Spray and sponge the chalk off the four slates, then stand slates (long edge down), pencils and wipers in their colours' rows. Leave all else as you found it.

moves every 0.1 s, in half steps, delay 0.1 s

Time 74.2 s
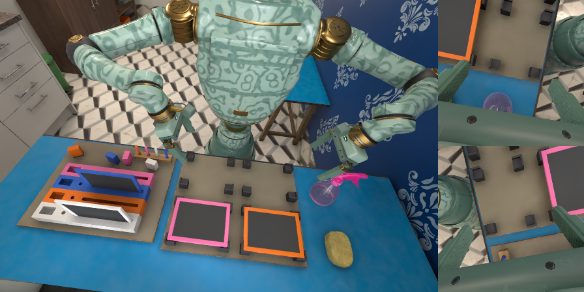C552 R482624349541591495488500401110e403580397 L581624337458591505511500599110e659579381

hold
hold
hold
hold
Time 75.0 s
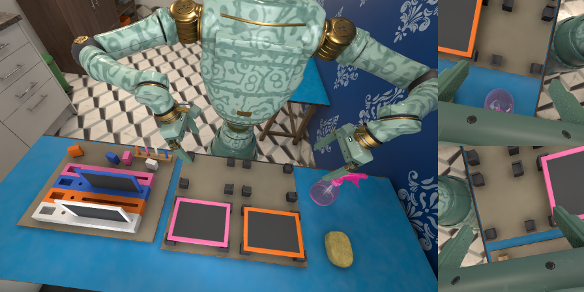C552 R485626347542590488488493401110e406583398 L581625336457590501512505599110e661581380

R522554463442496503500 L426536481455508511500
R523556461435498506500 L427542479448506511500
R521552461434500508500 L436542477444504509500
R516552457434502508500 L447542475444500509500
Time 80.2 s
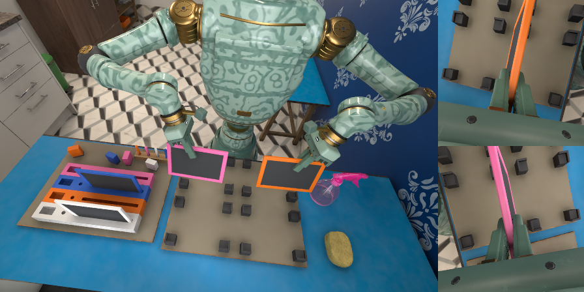C552 R485626345538591483488487402008e407585397 L564626336458590492511513599008e652587370

R496480526526498490500 L509480526527500500500
R498490512514498494500 L505490512515500500500
R499496504504500499500
hold
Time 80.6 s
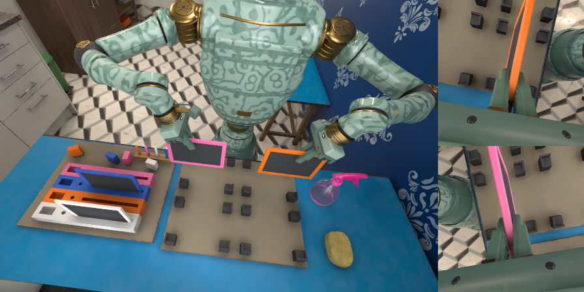C552 R485624348542591495489500401008e406583397 L565624339458591505511500599008e652585369

hold
L499498502
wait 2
R500500500 L499500502
hold
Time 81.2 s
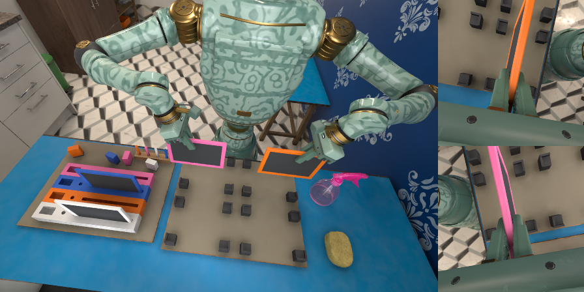C552 R484624348542591495489500401008e406583396 L565624339458591505511500599008e652585369

hold
hold
B500498500
B500494500
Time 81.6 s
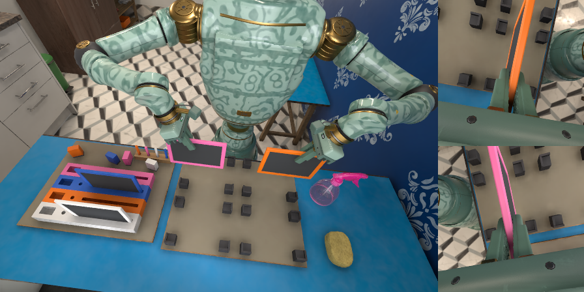C552 R484624348542591495489500401008e406583396 L565624339458591505511500599008e652585369

B500487500
B500480500
B500474500
B499468501
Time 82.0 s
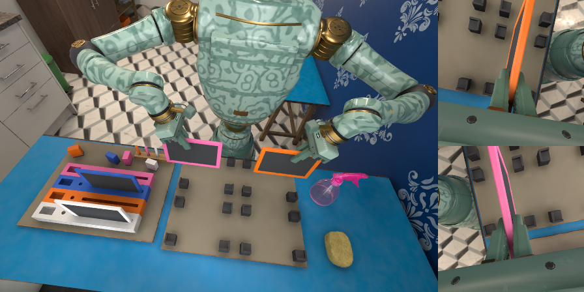C552 R480624348542591495489500401008e401583397 L560624340458590505511500599008e647585370

B499462501
B499457501
B500453500
B500448500
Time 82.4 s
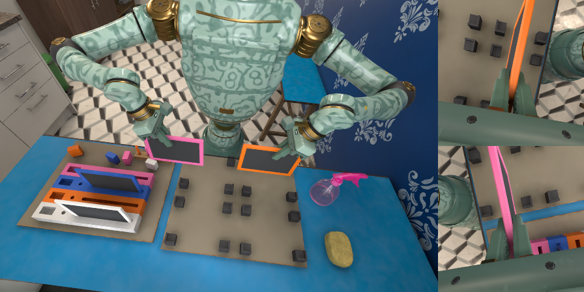C552 R464624351542591495489500401008e386583399 L545624342458590505511500599008e632585372

B499446500
B499444501
B499442501
R499498502 B499441501
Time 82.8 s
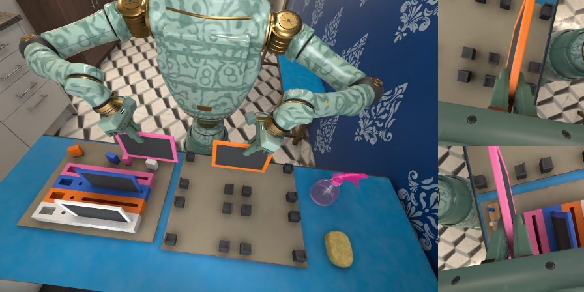C552 R438624354542591495489500401008e356583402 L519624345458590505511500599008e602585376

B499441501
B500442501
B500444500
B499447500
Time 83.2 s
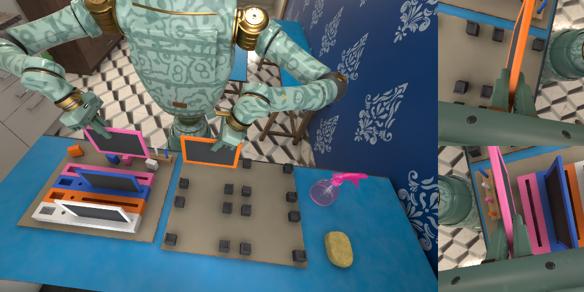C552 R413624357542591495489500401008e332583405 L493624348458591505511500599008e578585379

B499450501
B500454501
B500458500
B499464500
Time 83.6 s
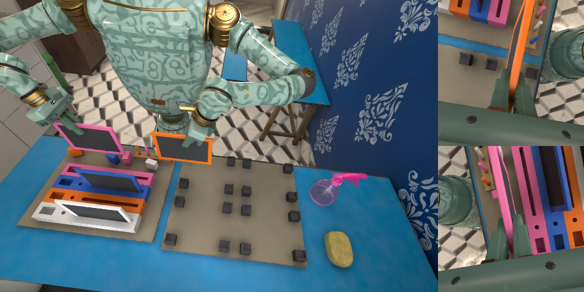C552 R394624359542591495489500401008e316583407 L475624351458591505511500599008e562585381

B499470500
B500476501
B500482500
B500488500
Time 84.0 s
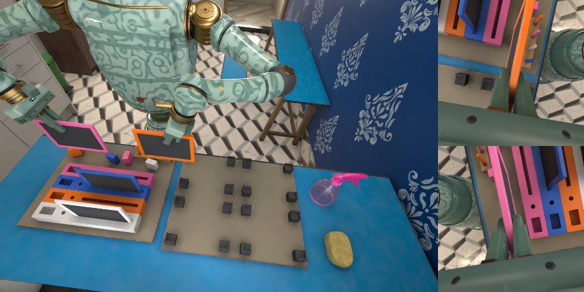C552 R380624361542591495490500401008e301583409 L460624353458591504510500599008e547585383

hold
hold
hold
hold
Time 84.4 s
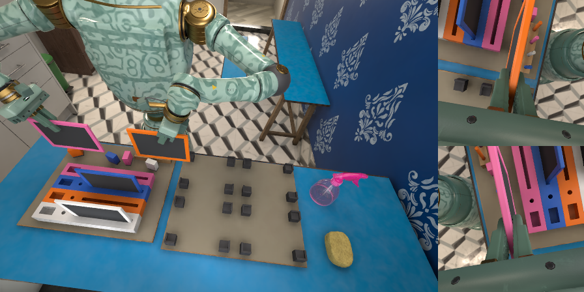C552 R378624361542591495489500401008e299583409 L458624353458591505511500599008e545585383

hold
hold
hold
hold
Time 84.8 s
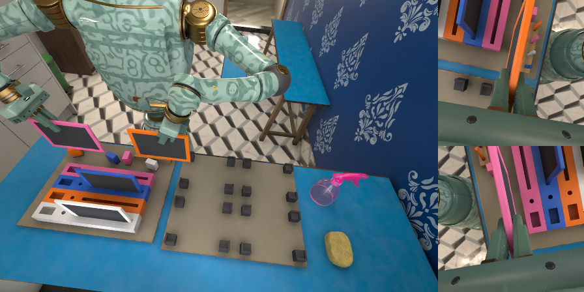C552 R378624361542591495490500401008e299583409 L458624353458591505511500599008e545585383

R507506485499500502500 L487482487493500502500
R512516468501500504500 L473464474486500504500
R519526454501500504500 L457450459479500506500
R523528447500500506500 L444444446477502507500
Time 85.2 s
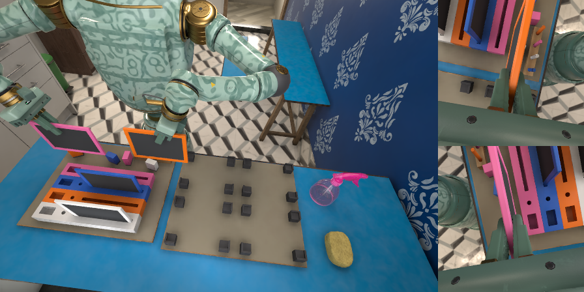C552 R379626358540591496490500401008e302584405 L456620350457590500510505599008e544584381

R521524454 L431446440479502508500
R515516467 L423458438483500507500
R507506485 L419478438489500503500
R501500496 L418498440
